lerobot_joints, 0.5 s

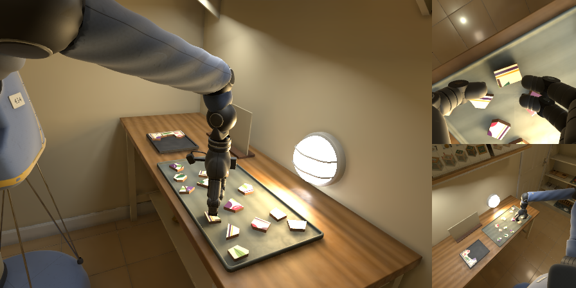R joints 126 54 -133 109 -71 15 72, 708 -431 64, 0 1 -100, 38 92 1, 46, tips 0 -35 158, 15 33 160, -15 34 161. Torso joints 516. Base. Camera 472 -1061 519, 32 87 -37, 95 -31 7
{"j1.pos": 125.7, "j2.pos": 54.3, "j3.pos": -133.0, "j4.pos": 109.0, "j5.pos": -71.0, "j6.pos": 14.6, "j7.pos": 72.0, "grip.pos": 31, "thumb_x.pos": 0.0, "thumb_y.pos": -35.3, "thumb_z.pos": 158.5, "index_x.pos": 15.2, "index_y.pos": 33.5, "index_z.pos": 160.5, "middle_x.pos": -15.2, "middle_y.pos": 33.9, "middle_z.pos": 160.6, "t1.pos": 515.9, "forward.pos": 0.0, "left.pos": 0.0, "turn_left.pos": 0.0}

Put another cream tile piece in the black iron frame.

{"j1.pos": 126.0, "j2.pos": 59.9, "j3.pos": -135.7, "j4.pos": 99.1, "j5.pos": -73.9, "j6.pos": 14.3, "j7.pos": 80.7, "grip.pos": 31, "thumb_x.pos": 0.0, "thumb_y.pos": -34.9, "thumb_z.pos": 158.6, "index_x.pos": 15.2, "index_y.pos": 32.8, "index_z.pos": 160.4, "middle_x.pos": -15.2, "middle_y.pos": 33.2, "middle_z.pos": 160.5, "t1.pos": 515.9, "forward.pos": 0.0, "left.pos": 0.0, "turn_left.pos": 0.0}
